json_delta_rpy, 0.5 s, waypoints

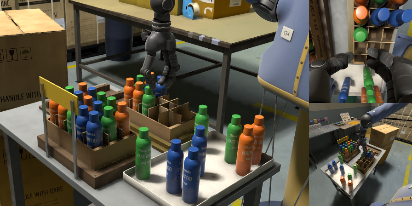R 666 -83 205, 1 0 -100, -97 -25 -1, 30, tips 0 -27 176, 15 25 178, -15 25 178. Base. Camera 1289 1063 706, -43 -81 -40, -89 46 3

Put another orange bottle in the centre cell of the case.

{"arm": {"position": {"x": -72.4, "y": 183.0, "z": 0.5}, "rotation": {"roll": -0.1, "pitch": 0.4, "yaw": 25.0}, "thumb": {"thumb_x": 0.0, "thumb_y": -0.1, "thumb_z": 0.0}, "index": {"index_x": 0.0, "index_y": -0.3, "index_z": -0.1}, "middle": {"middle_x": 0.0, "middle_y": 0.5, "middle_z": -0.1}}}
